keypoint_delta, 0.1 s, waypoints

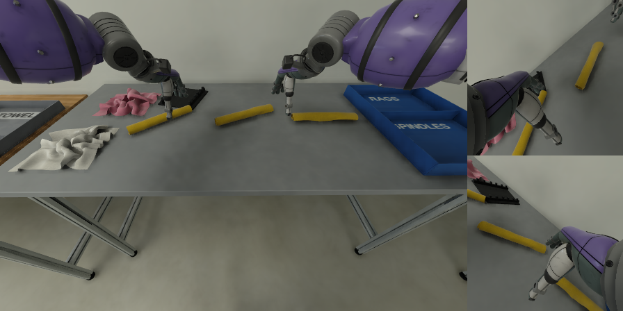R 152 260 497, -2 100 9, -18 -9 98, 96, tips 15 -12 123, 21 106 124, 4 107 125, -13 107 122. L -176 261 475, 2 100 9, -18 9 -98, 96, tips 16 12 123, 21 -106 124, 4 -106 126, -12 -107 121. Base. Head 0 46. Camera 1238, 0 72 70, 100 0 0

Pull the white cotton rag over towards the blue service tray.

R500500500t501500500i500500500m500500500r500500500 L500499500500501500499500500t500500500i500500500m500500500r500500500 B506551500 E500499
